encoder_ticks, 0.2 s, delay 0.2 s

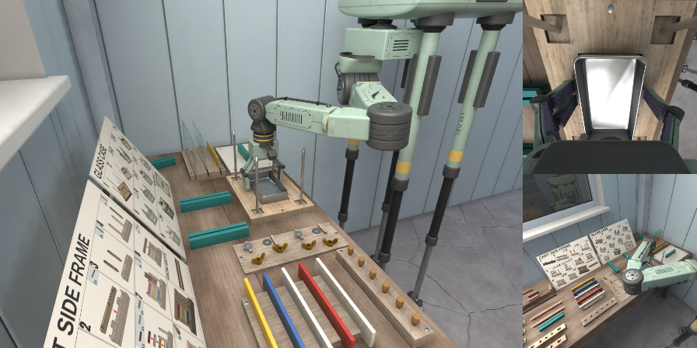R joints -71 89 95 136 -86 -87 25, 561 15 760, 0 -1 -100, -100 0 0, 106. Torso joints 616. Base. Camera 885 871 1252, -31 -84 -45, -94 35 -1
1242,3059,3127,3591,1069,1059,2334,106,616,0,0,2048

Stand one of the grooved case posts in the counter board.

1242,3069,3100,3593,1042,1049,2330,106,618,0,0,2048
